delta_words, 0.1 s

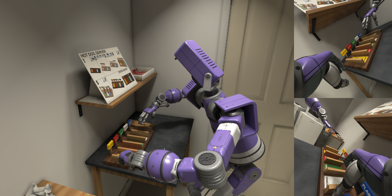R -9 647 1239, -24 94 -24, -67 -34 -65, 96, tips 15 -11 123, 21 103 125, 4 105 126, -13 104 122. L -115 665 800, -19 94 29, 54 35 -77, 28, tips 14 -25 125, 21 -68 125, 4 -68 125, -13 -69 122. Base. Camera 792, -1 34 94, 100 2 0

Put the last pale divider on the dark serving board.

R right 17 up 1 away 14 cw 3t500499500i500502499m500501500r500502499 L right 0 tipaway 0t500500500i500500500m500500500r500500500 B500500500
